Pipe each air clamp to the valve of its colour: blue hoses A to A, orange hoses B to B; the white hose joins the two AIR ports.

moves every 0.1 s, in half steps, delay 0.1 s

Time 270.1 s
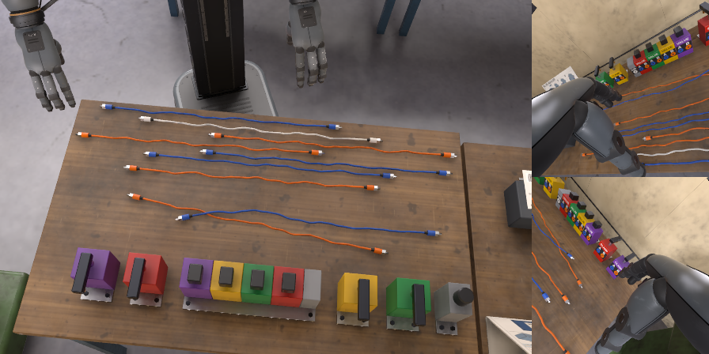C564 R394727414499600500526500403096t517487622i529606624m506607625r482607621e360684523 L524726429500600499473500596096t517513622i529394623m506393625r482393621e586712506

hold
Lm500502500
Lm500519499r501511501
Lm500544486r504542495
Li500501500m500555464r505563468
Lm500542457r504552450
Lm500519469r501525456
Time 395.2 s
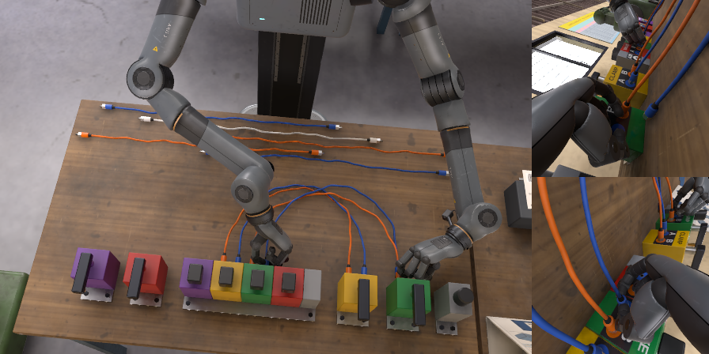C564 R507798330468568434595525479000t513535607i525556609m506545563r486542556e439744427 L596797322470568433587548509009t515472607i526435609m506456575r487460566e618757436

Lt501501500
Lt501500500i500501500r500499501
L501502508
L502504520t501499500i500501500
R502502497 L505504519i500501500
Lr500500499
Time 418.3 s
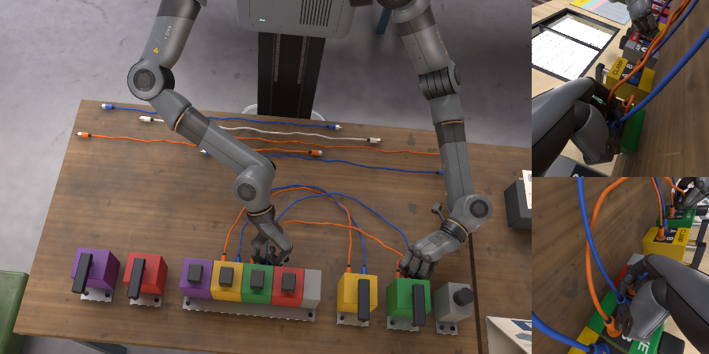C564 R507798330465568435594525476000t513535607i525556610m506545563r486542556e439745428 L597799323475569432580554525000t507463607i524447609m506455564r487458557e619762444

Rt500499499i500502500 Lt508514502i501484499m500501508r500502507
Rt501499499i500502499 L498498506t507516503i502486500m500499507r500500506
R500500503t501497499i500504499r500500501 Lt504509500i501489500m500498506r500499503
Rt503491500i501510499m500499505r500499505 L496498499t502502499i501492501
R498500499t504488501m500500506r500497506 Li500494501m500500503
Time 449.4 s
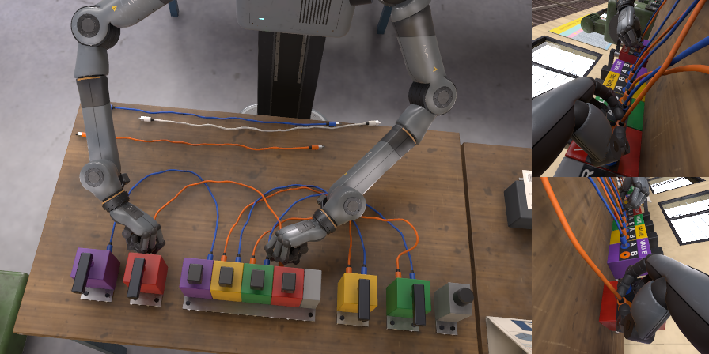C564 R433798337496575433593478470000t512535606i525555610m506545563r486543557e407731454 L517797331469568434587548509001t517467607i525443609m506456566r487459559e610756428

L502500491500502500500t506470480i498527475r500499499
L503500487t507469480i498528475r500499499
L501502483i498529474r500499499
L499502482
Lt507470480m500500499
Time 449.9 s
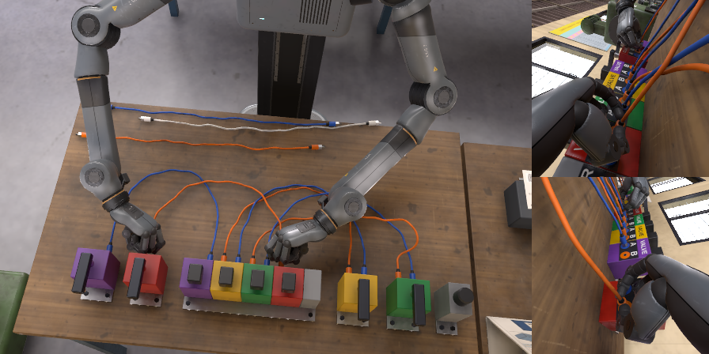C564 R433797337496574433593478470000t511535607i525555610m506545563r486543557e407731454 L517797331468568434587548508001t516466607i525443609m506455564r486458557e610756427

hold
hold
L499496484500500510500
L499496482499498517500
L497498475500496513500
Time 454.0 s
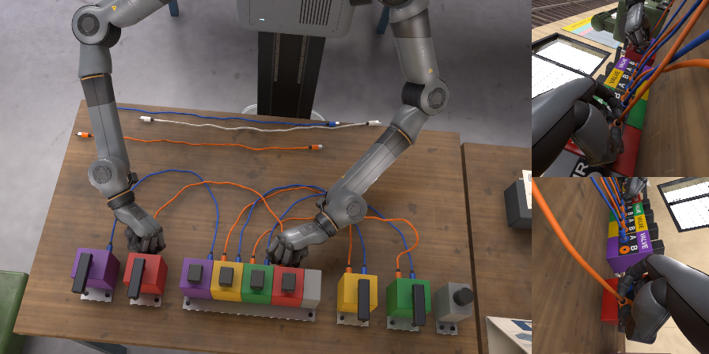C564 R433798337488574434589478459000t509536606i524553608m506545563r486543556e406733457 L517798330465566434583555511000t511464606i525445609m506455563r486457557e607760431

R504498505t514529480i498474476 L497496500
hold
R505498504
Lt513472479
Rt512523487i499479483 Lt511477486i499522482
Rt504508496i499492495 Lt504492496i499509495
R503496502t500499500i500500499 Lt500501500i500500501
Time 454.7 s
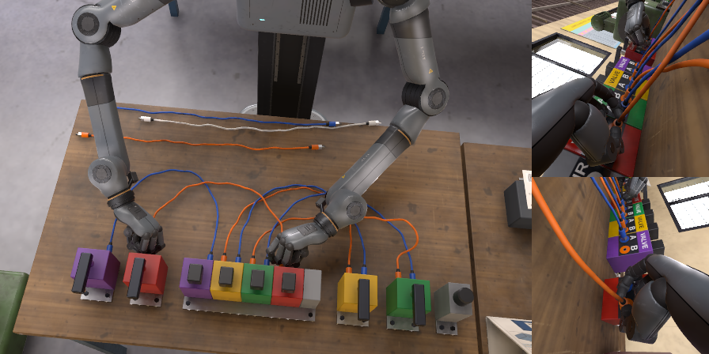C564 R433798337488574434589478459000t508536606i524552608m506545563r486543556e406733457 L517798330465566434583555511000t511464606i525445609m506455563r486457557e607760431

R503498502t500499500i500501500 Lt500501500i500499500
Rt501498500i500501499 Lt500501500i500498500
Rt501498499i500501499 L503500500t500501500i500498499
R502500501t503495500i501506499m500499502r500499502 Lt502504500i501494499m500500502r500501502
Rt506489502i501514499m500499505r500499505 Lt504510501i501488499m500501506r500501505
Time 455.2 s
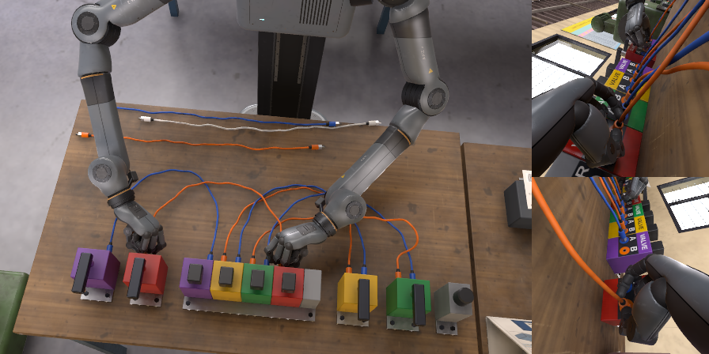C564 R433798338488574434589478460001t507533606i525555609m506545563r486543556e406732457 L516797330465566434583555510002t511467607i525442610m506455563r486457557e607760430

R503498500t508488502i501514500m500500506r500499505 L503502500t505510502i501489499m500502507r500501505
Rt507494501i501508500m500500506r500499505 Lt504505501i500494500m500501507r500501506
Rt504500501i500502501m500500506r500499505 L502500501m500500506r500501505
Rt502503500m500499505r500499505 L502498501r500501504
R499496502 L502496501t501500500
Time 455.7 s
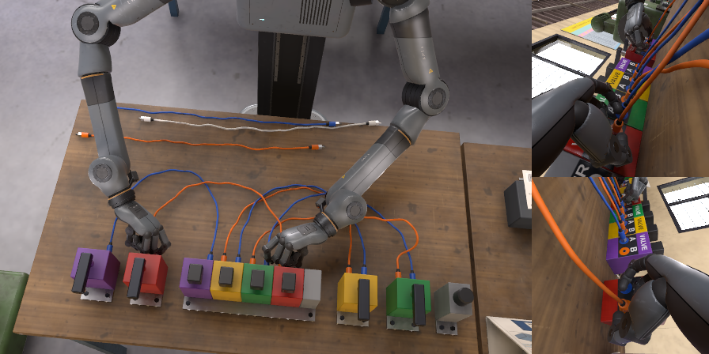C564 R433798338488574434589478460018t516522607i526569608m506544571r487541563e406732457 L516798330465566434583555510016t516476608i526431609m506457572r487459564e607760430

R497486508 L507488508r500500501
R491476521m500500501r500500501 L512480520m500500501
R476466550 L520470546501494496500
R461460576 L526464571503486492500
R446464595 L525468582505472486500
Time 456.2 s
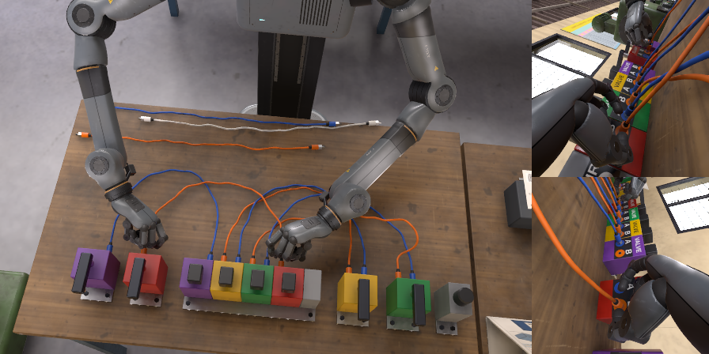C564 R431793343488574434589478460015t517524607i526569609m506543575r487540567e402728463 L519794335467567433584554512016t517476608i526431609m506457575r487460566e613759434

R440474600 L520476582508458481500e525516560
R442484594500506500500 L518484578508452481500e504524554
R444490588500516500500 L518488575508450481500
R453496577500528500500 L518492572506452482500
R459498569500540500500 L519494570504456485500
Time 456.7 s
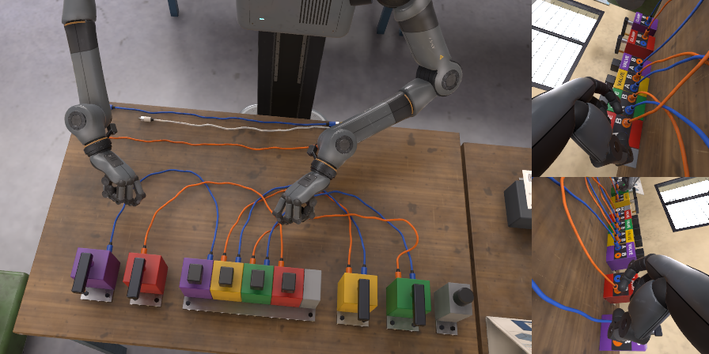C564 R416787368485574435587478455015t517524607i526569609m506544575r487540567e397718488 L527788356502574432580539545016t517476608i526431609m506457575r487460566e619764449

R458498566499548502500 L519496570504454485500
R452498574499554502500 L520498579504450485500
R446502579499558502500 L519500583503446487500
R446504582499560502500 L518504588503444487500
R447506581500558503500 L518506588501444488500e432528541
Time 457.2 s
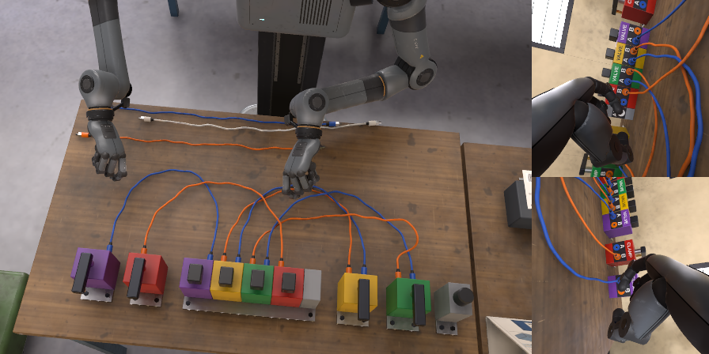C564 R405786385462574445564478426015t517524607i526569609m506544575r487540567e406729515 L533787374535574442560529574016t517476608i526431609m506457575r487460566e607774463

R450510580500558503500 L518510588502444491500e435522541
R453516577499558502500 L518514588502444494500e436516544
R454520576499558502500e594570535 L517518586504444495500
R454526573499558502500e591566517 L516526583504444498500
R457536568499558502500 L516536581504444501500e432500574
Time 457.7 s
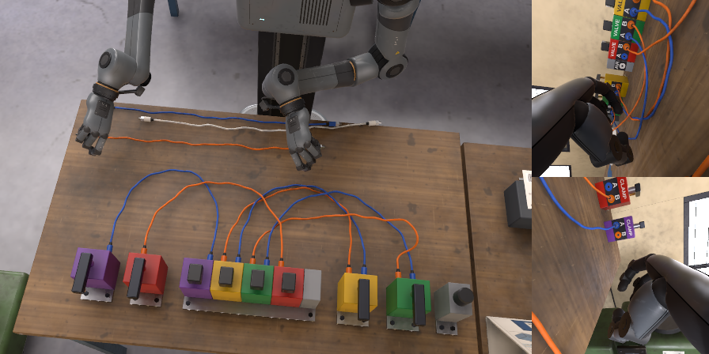C564 R389789411436573476512478403015t517524607i526569609m506544575r487540567e430747533 L540789401565571473512525596016t517476608i526431609m506456575r487460566e591779475

R467544555500550500500 L514542567503452502500e431492588
R480544535500530500500 L507544543502470501500e450490568
R491536515500514500500 L502534520503486500500
L501518506
R503506500 L500506500
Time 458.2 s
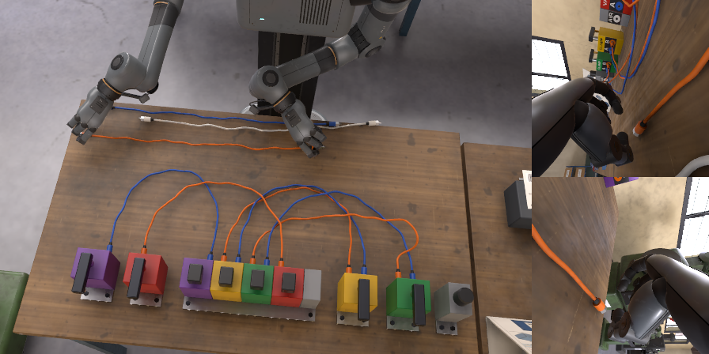C564 R381798425431573499478478405015t517524607i526569609m506544575r487540567e447759532 L543798417569572498479523595016t517476608i526431609m506456575r487460566e578778491

hold
hold
hold
hold
R500500497 L498498499
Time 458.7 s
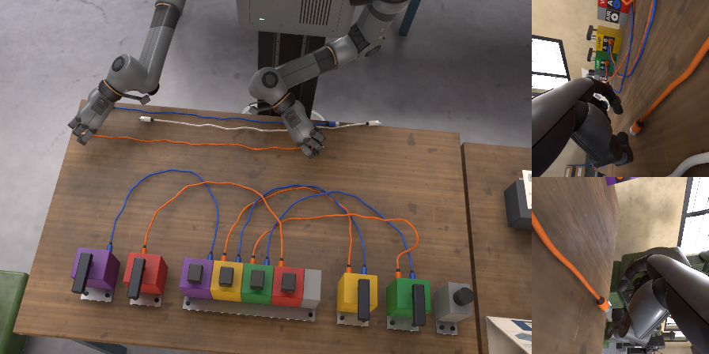C564 R381799425431573499477478405015t517524607i526569609m506544575r487540567e447760532 L543800417569572499478522595016t517476608i526431609m506456575r487460566e578778491

hold
L499498502
hold
hold
R500516500t500502500i500498500 L497516500t500498500i500502500
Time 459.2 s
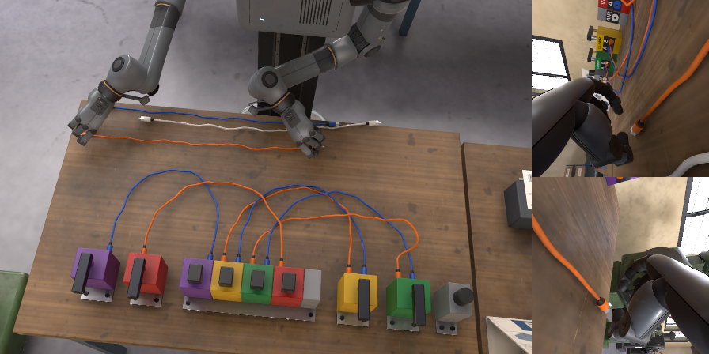C564 R381799425431573499477478405015t517524607i526569609m506544575r487540567e447760532 L543799417569572499478522595016t517476608i526431609m506456575r487460566e578778491

R502534501t500504500i499495500 L495532504500498500500t500495500i499505500
R502538501t500504500 L496536502
R500532500t500503500i499495500 L497530500i499505500
R501518498t500502500i499495500 L500518500i499505500
R502508501i500495500 L502508501t500499500i499505500
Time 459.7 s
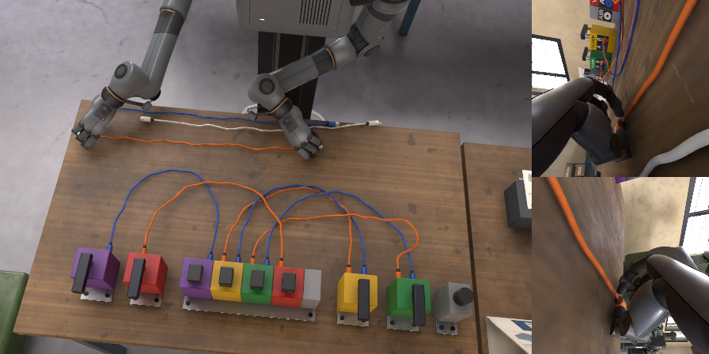C564 R381806425431573499477478405008t516529607i525563609m506544575r487540567e451763530 L542806417569572499477522595008t517471608i525437609m506456575r487460566e577778491

Rt501502501i499495500 Lt501499500i500505500
R500508500t501503501i499495500 Lt501498500i500505500
Ri499495500 L501506498500500500500t501497500i500505500
R500506500t501504500i499494500 L500504500t501496500i500505500
R501498498t501500499i500499499 L496494495t501500500i500501500
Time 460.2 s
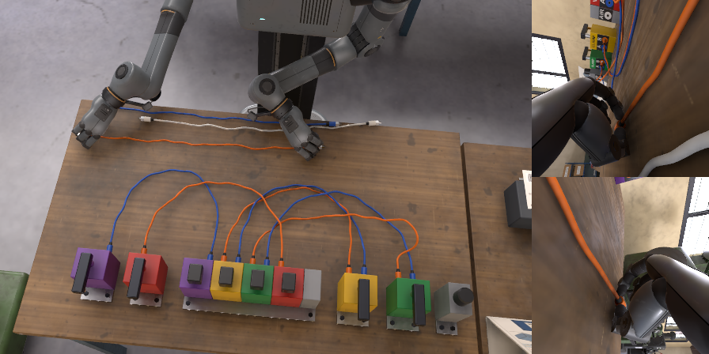C564 R381806424431572499477477405003t516531608i525558610m506544575r487540567e451763529 L542806417569573499477523595003t517469607i525443609m506456575r487460566e577778491

R505488491t502506496i500493495m500500498r500500499 L491482485t501494497i499506496m500500498r500500499
R507470468t502513493i499488491m500500497r500500497 L479464461t502488494i499511492m500500497r500500497
R510454445 L469452438t502486494i499512493m500500497e472508422
R511456430500490500500t501508497i499492496m500500497r500500497 L458454417501506498500t501489495i499510495m500500497r500500497e481508381
R512464423497478498500t502506498i499493496m500500497r500500497 L451462406504514495500t499501504i500500504m500500503r500500503e485500369
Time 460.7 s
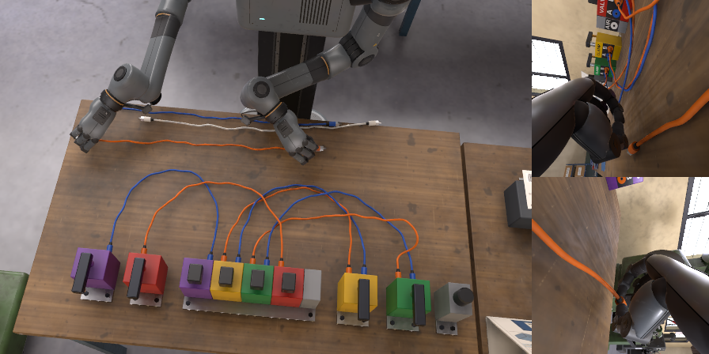C564 R383799416431573499478477405001t516533606i525557609m506544572r487540564e447764526 L537798408569572499478523595000t518461604i524450605m506456572r487460564e573779483

R509472426494466495500t503506498m500500497r500500497 L445470411509530492500t500500503e485492395
R507478442494462495500t503507497i499492495m500500497r500500497 L448476429510538490500t500498502
R504488472t503509496i499490494m500500497r500500497 L470488464508526493500t500496500
Rt503511495i499489493m500500497 Lt501493497i499507496m500500499r500500499
R502498501498498499500t502510496m500500497r500501497 Lt501497498i500504498m500500497r500500497
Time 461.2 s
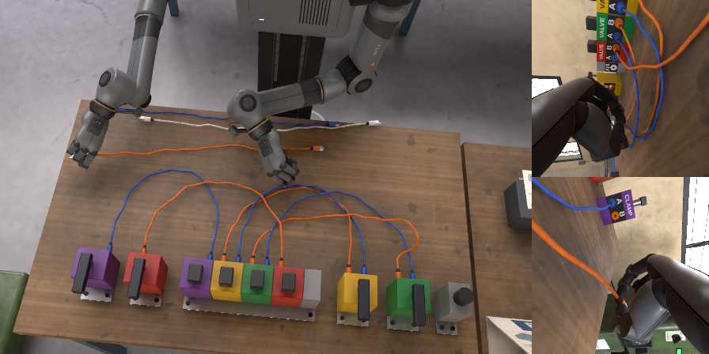C564 R385794401436574481500475403001t516533607i525557609m506544568r487541560e432759521 L526792390573568489500517599000t517461608i524449609m506456575r487460567e569778460

Rt502506498i499493496m500500497 Lt501499499i500503499
R500500500500500500500 Lm500500497r500500497
Rm500501498r500501499 Lt501498499i500502499m500500497r500500497
Lm500500497
Li500501499r500499498
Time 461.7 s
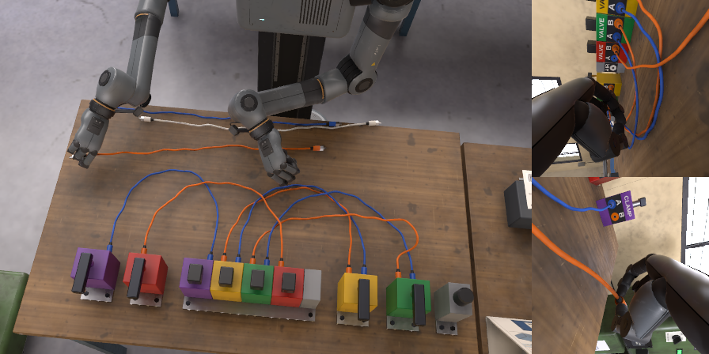C564 R385794401436574480500474403001t516533607i525557609m506544564r487542557e432759521 L526792390572568488500517599000t517461608i524450609m506456570r487459562e569778460

L503492502500498500500t500500499i500499499r500499500e503500492
L507478508499496502500t500506500i501492500m500500502r500500502e506498489
L518470526498494503500t500513500i501484500m500500505r500501505e506504518
L535472553496490505500t500514501i501483501m500500505r500501505e508510562
L550486572496486505500i501489500e514510592
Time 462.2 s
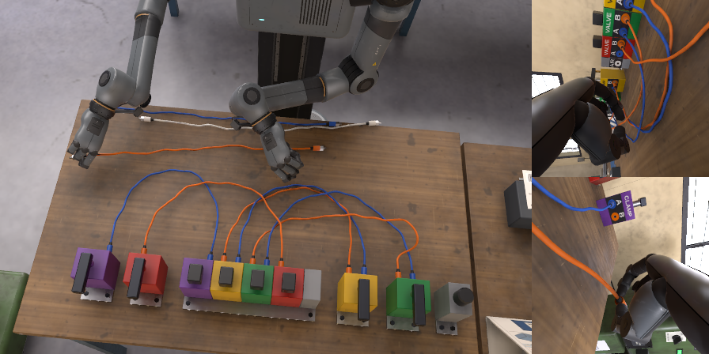C564 R385794401436574480500474403001t516533607i525557609m506545563r486542556e432759521 L528789392572569489498517598000t517466607i525443609m506457571r487459563e571778461

L557504580495484504500e517504612
L554524575495486504500t501501500e522498608
L550542569496486502500
L538550552496488502500
L522546530499490502500
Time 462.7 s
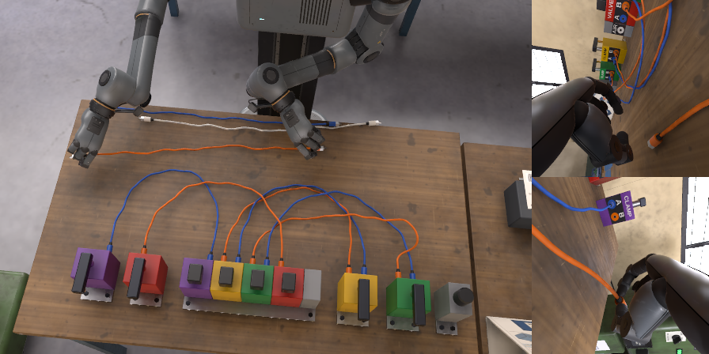C564 R385794401436574480500474403001t516533607i525557609m506545563r486542556e432759521 L543793413569572496483521596015t517475608i526432609m506456574r487460567e577779486

L510532513499494502500
hold
hold
hold
hold
L497518500t500495500i500505500
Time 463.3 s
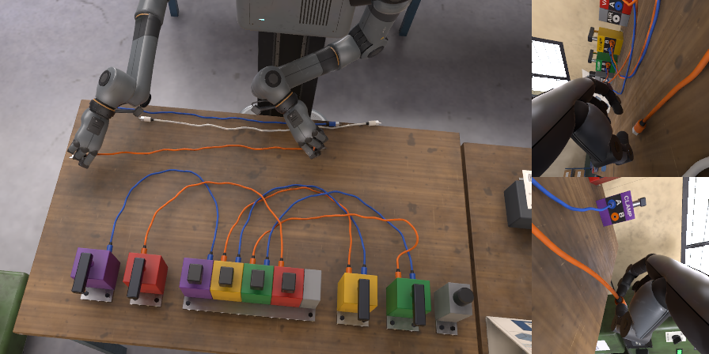C564 R385794401436574480500474403001t516533607i525557609m506545563r486542556e432759521 L544798416569573497480523595015t518475608i526432609m506456574r487460567e580778491

L496536502500502500500
L499540502i500505500
L500532500i500505500
L500520500i500505500
L500508500t500499500i500505500
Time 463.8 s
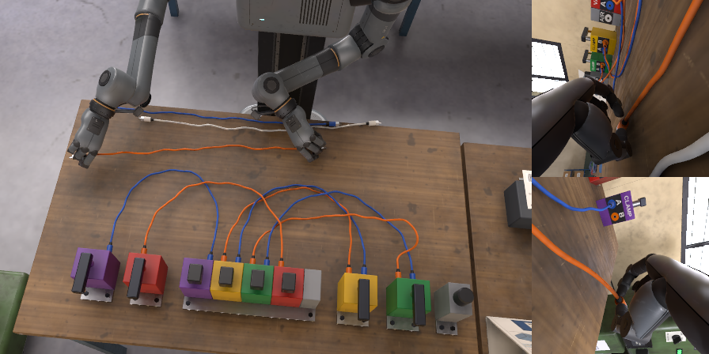C564 R385794401436574480500474403001t516533607i525557609m506545563r486542556e432759521 L544806416569572497481523596007t518470608i525438609m506456574r487460567e580778491

Lt501498500i500505500
Lt501497500i500505500
L502506501t501496500i500505500
R501498498 L502504501t501500500i500501500
R502498494500496500500 L497496498t501494497i499506496m500500499r500500499
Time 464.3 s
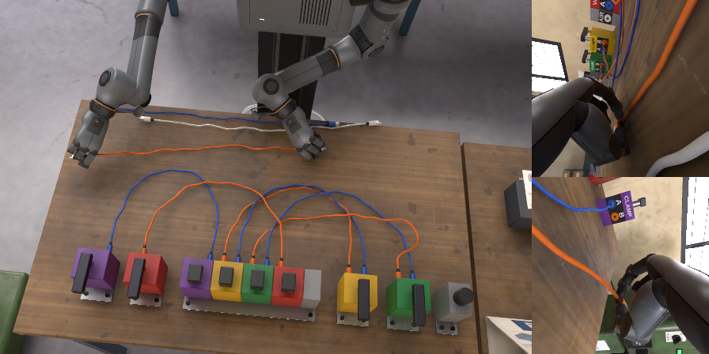C564 R385794401436574480500474403001t516533607i525557609m506545563r486542556e432759521 L544806416568573496481523595002t517468608i525442609m506456574r487460567e580778491

R504496488498490499500 L491482485t502488493i499512492m500500497r500500497
R507494478497482498500 L481464460501500498500t502485493i499514491
R510492467495476496500 L469452438t502491496i499510494m500500497r500500497e459506442
R515492458495470496500 L457454421501506498500t502494498i499507496m500500497r500500497e466506407
R516490454495468496500 L449462412502512497500m500500497r500500497e477502383
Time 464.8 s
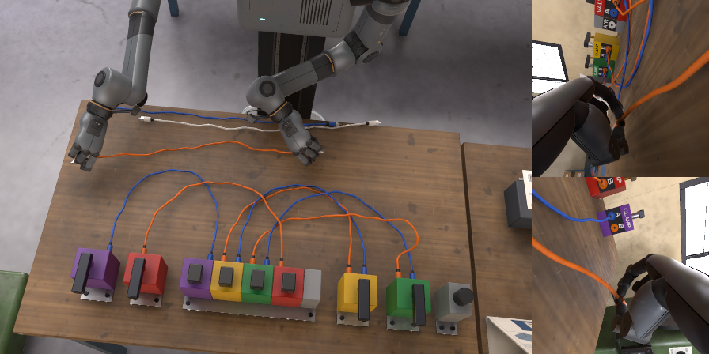C564 R386793397440575471512472405001t516533607i525557609m506545563r486542556e427755520 L540800408569572497481522596000t515467606i525443609m506456571r487460564e575779484

R516488454495466496500t502507498i500492495r500501500 L443470410509528492500m500500497r500500497e483496395
R516488454495466494500t502509497i499490494 L440476418513544487500t503492497i499509495m500500497r500500497e486492423
R514490455495466494500t501507498i499492495 L435480424514552485500t503491496i499510494m500500497e493488431
R514490455494466495500t502509496i499490493 L430484430514554485500t503489495i499512493m500500497r500499498e499484423
R514490453494466495500t502510495i499488492 L426486432515554487500t504487494i499513491r500499498e495480428
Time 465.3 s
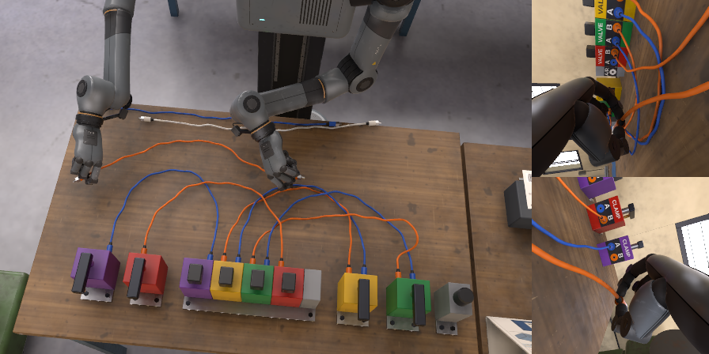C564 R391790383455575452538467414001t516533607i525557609m506545563r486543556e412743513 L525792385573566483510514598001t516467607i525443609m506456567r487460559e570778459

R514492453494468495500t502510496i499489493 L425490434515554487500t504485493i499515490m500499498
R514490453494466495500t502506498i499492495 L418492439515554487500t504485492i499516489r500499499e486474436
R513492454496466495500 L415492444515554487500t504483492i498517489e487468432
R513492454496466495500 L412492447515554487500r500499499e482466435
R511494453494468495500t503508497i499490493 L411496448515554487500e483458434
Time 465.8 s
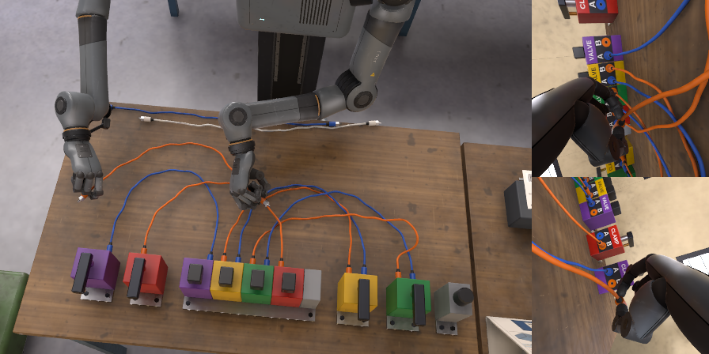C564 R395788371474574438560462430001t515533607i525557609m506545563r486543556e401730498 L506789369568561460552498585001t515466607i525443609m506455564r487458557e566771440

R511494453494468495500i499491494 L410496453515554487500e484448427
R510494452495466496500t502506498i499492495 L409496454515554487500e480440428
R510494452495466496500 L410500456515554487500t506484492i498518487e473434434
R510496452495466496500t502507498 L410500456515554487500e468426440
R508500451495466494500t502509496i499490493 L409502454517554488500e459414442
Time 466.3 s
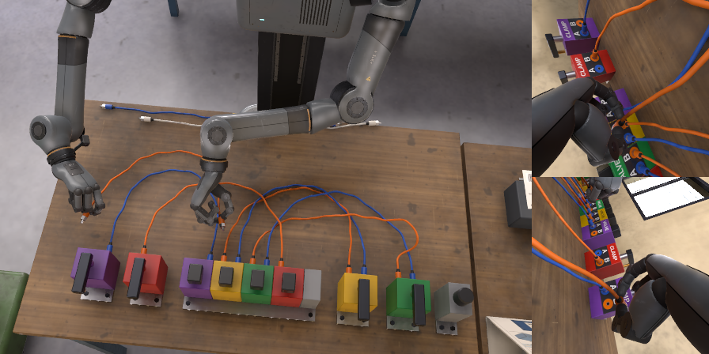C564 R399786357499571429578456455001t516533607i525557609m506545563r486543556e399727477 L478787353550559437586476545000t514466607i525443610m506455564r486458556e559756422

R505502451496468495500t503510496i499488492 L414506454516550489500e450408454
R504502462497478498500t503512495i499487491 L442506457511536493500e454428472
R501500476498488499500t502508497i499490494 L470504467507518498500e469452488
R500500490t502507498i499492495 L489502484e485478496
Rt502506498 Le498494499
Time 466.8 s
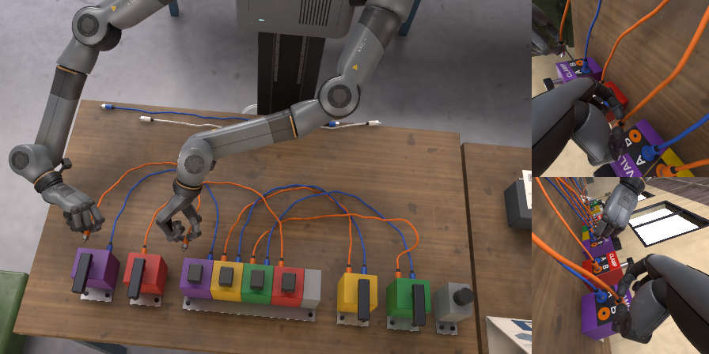C564 R400787346519568429584452476001t516533607i525556609m506545563r486543556e407733455 L460788341532562429593463510000t514466607i525444610m506455564r486458556e547736412

Lt507485493i499516488
L500502500500502500500t506490496i499513491m500499499r500499499
R500500500 Lt505493498i499509494
Lm500500499
Lr500500501
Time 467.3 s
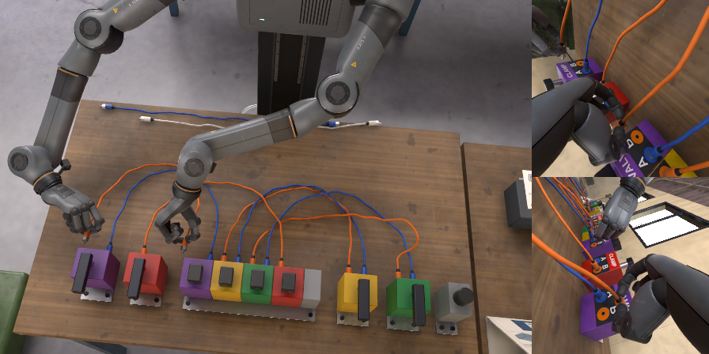C564 R401787346519568430584452476001t516533607i525556609m506545563r486543556e408734454 L459788341531563428593464509001t516467607i525443610m506454563r486457556e547735412

hold
L502500501
R502498501 L503500502
hold
hold
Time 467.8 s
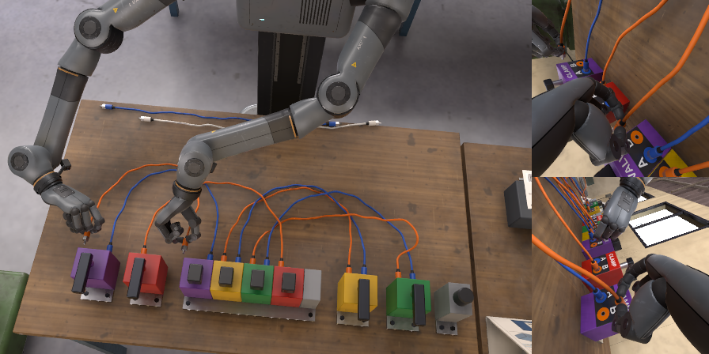C564 R401786346519568429584452476001t516533607i525556609m506545563r486543556e407734455 L459788341531563428593464508001t517467608i525444609m506455563r486457556e547735412

hold
R500498500
L500498500
Re494504505 Le502508497
Re490508510 Le505514494
R502498501e489510511 Le506518492
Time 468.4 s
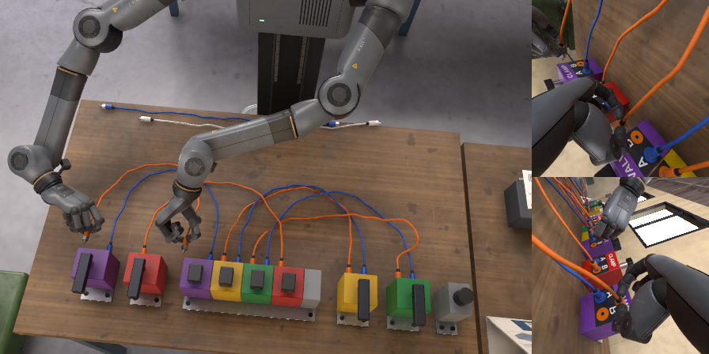C564 R401786346519568429584452476001t516533607i525556609m506545563r486543556e407734455 L460788341531563428593464508001t517467608i525444609m506455563r486457556e547736411

Re489510511 Le506518492
R499498502e489514511 L500498500e505522491
Re489516511 Le505524491
Re489516511 Le505524491
Re490518510 Le505526491
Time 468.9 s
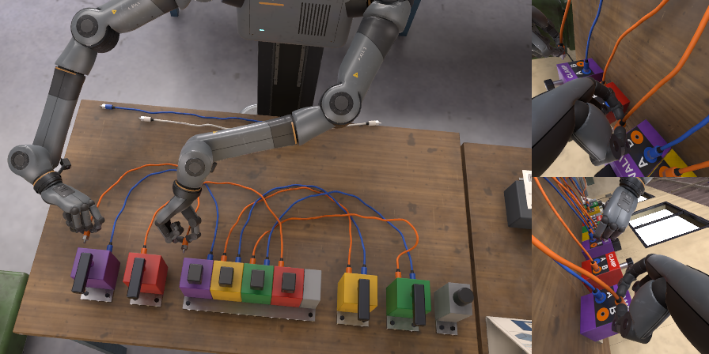C564 R401786346519568429584452476001t516533607i525556609m506545563r486543556e404737458 L459788341531563428593464508001t517467608i525444609m506455563r486457556e549742409

Re490518510 Le505526491
Re491520508 Le503526492
Re493520509 Le503524492
Re494520508 Le502524491
R500500500e494518505 Le501524493
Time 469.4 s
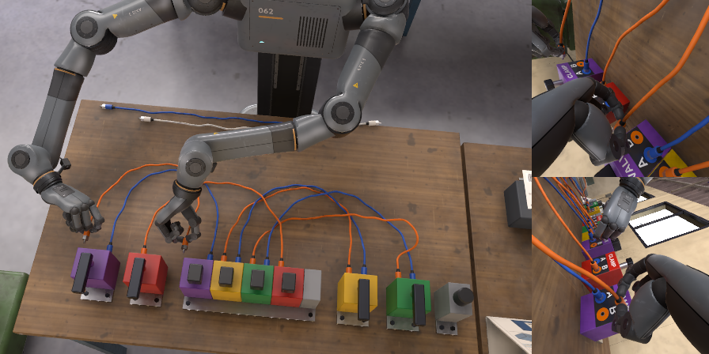C564 R401786346519568429584452476001t516533607i525556609m506545563r486543556e401742461 L459788341531563428593464508001t517467608i525444609m506455563r486457556e550749407

Re496516505 Le501520496
Re498514503 L500500500e500516497
Re498512503 Le500512497
hold
hold
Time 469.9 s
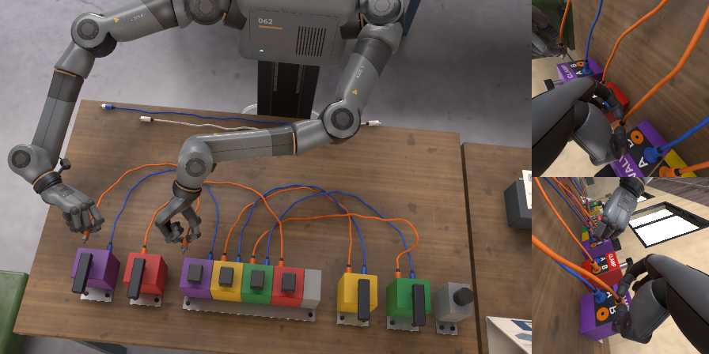C564 R401786346519568429584452476001t516533607i525556609m506545563r486543556e400746462 L459788341531563428593464508001t517467608i525444609m506455563r486457556e550754406

hold
R502502501 L502502501
hold
hold
hold
R504512501502498501500 L507510498504498501500
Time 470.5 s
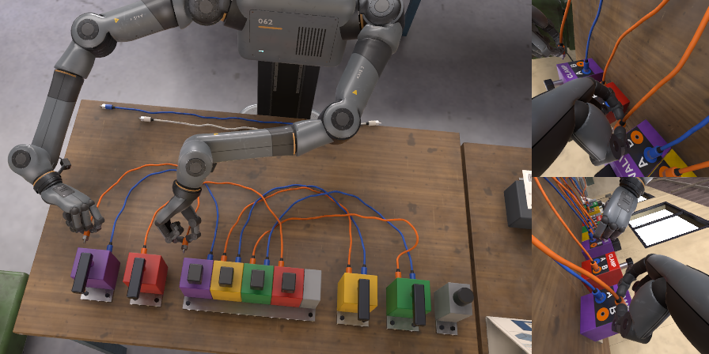C564 R401786346519568429584452476001t516533607i525556609m506545563r486543556e400747463 L459788341531563428593464509001t517467608i525444609m506455563r486457556e550754405

R508524499504498501500 L514520498510498500500
R511534496507498501500 L519528495514496498500
R513536493507500501500 L522532492517496498500
R511534489506500499500 L519530485513498500500
R509526485504500501500 L515524481508498499500
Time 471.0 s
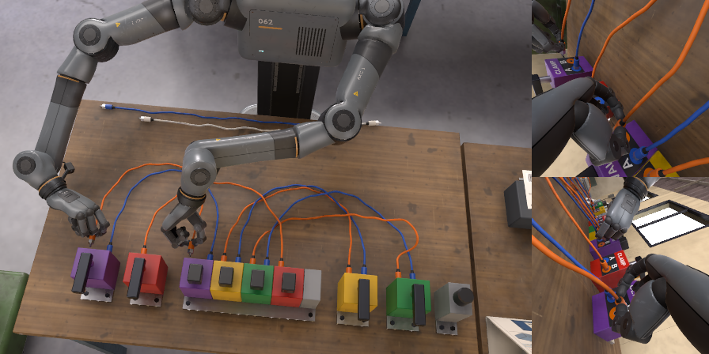C564 R402792346519571432585453475001t516533607i525556609m506545563r486543556e401749460 L463793341533568434592463508001t517467608i525444609m506455563r486457556e551755406

R505514484 L508512483
R501504486 L501504488
R500500490 L499498492
R501500493 L499498492497502500500
R499500494493502499500i499491494 L501500493488508503500
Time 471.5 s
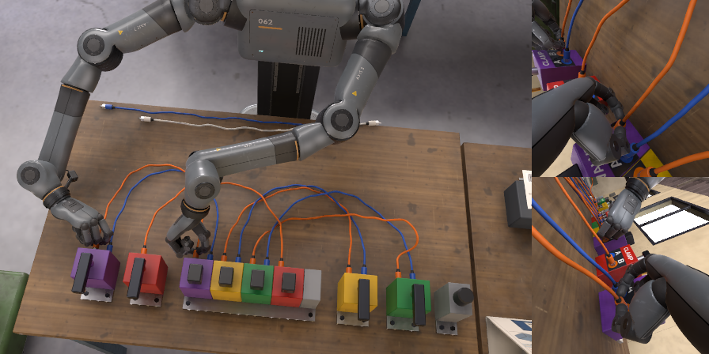C564 R404797342519573434585454474001t516533607i525556609m506545563r486543556e403752455 L465797337534571439592462507001t517467608i525444609m506455563r486457556e549755406

R499500494487504500500t503509497i499490493 L502502494479514504500t501490496i499511493m500500501
R500500497t503511496i499488492 L502502497485510503500t501488495i499512492
Rt503513495i499487491 Lt502486494i499514491
Rt503515494i499486490 L501500496498502499500t503485493i499515489
Rt503516492i499484488 Lt503483492i499517488
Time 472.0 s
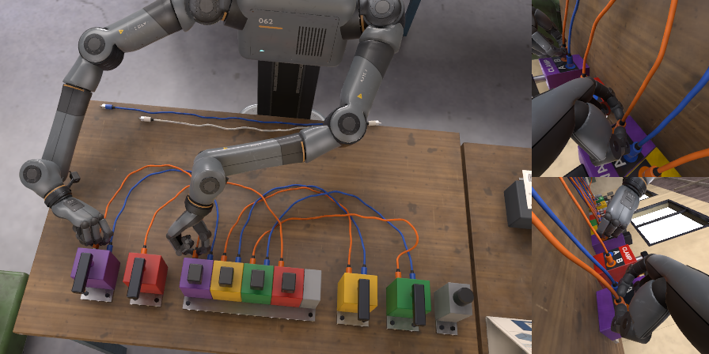C564 R404796341518569430584453475001t516532607i525556608m506545563r486543556e403753457 L465797336528565429593464504001t517467608i525444609m506455563r486457556e554758405

Lt503482491i499517487
hold
Ri499484489
hold
hold
